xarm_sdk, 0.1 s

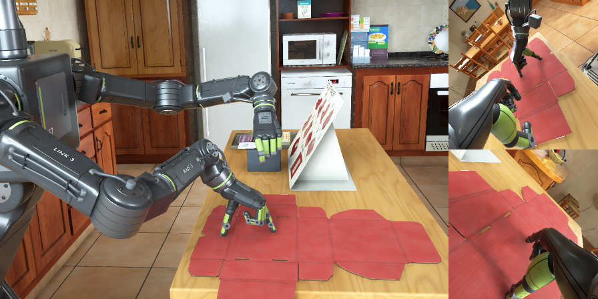R 523 24 13, 0 2 -100, 99 14 0, 72, tips 14 -13 123, 14 106 124, 6 43 75, -10 40 67, -22 39 59. L 560 240 114, 1 -1 -100, -3 100 -1, 29, tips 16 -16 107, 16 -77 108, 6 -44 75, -10 -40 66, -21 -39 60. Base. Camera 545 -1081 518, -6 96 -27, 100 5 -4
right.set_servo_cartesian([523.5, 24.2, 12.6, 179.9, -1.0, 97.8])
right.set_gripper_position(641)
right.move_thumb(14.2, -13.0, 122.7)
right.move_index(14.3, 105.5, 123.6)
right.move_middle(6.1, 43.3, 74.6)
right.move_ring(-9.9, 39.8, 66.7)
right.move_little(-21.6, 38.6, 59.5)
left.set_servo_cartesian([560.0, 240.1, 114.2, -179.6, 0.5, -178.3])
left.set_gripper_position(255)
left.move_thumb(16.1, -16.5, 107.0)
left.move_index(15.9, -77.0, 107.9)
left.move_middle(6.0, -43.5, 74.6)
left.move_ring(-9.9, -40.2, 65.9)
left.move_little(-21.1, -38.7, 59.9)
base.move(0.0, 0.0, 0.0)

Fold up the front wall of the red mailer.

right.set_servo_cartesian([518.8, 23.2, 4.5, 180.2, -0.8, 97.7])
right.set_gripper_position(631)
right.move_thumb(15.2, -12.0, 123.1)
right.move_index(14.4, 105.5, 123.7)
right.move_middle(6.1, 43.3, 74.5)
right.move_ring(-9.7, 39.7, 67.0)
right.move_little(-21.5, 38.6, 59.7)
left.set_servo_cartesian([560.5, 239.9, 113.9, -179.6, 0.4, -178.3])
left.set_gripper_position(260)
left.move_thumb(16.2, -16.4, 106.9)
left.move_index(15.1, -77.4, 107.6)
left.move_middle(6.1, -43.5, 74.5)
left.move_ring(-10.0, -40.4, 66.4)
left.move_little(-20.9, -38.7, 59.9)
base.move(0.0, -0.1, 0.0)
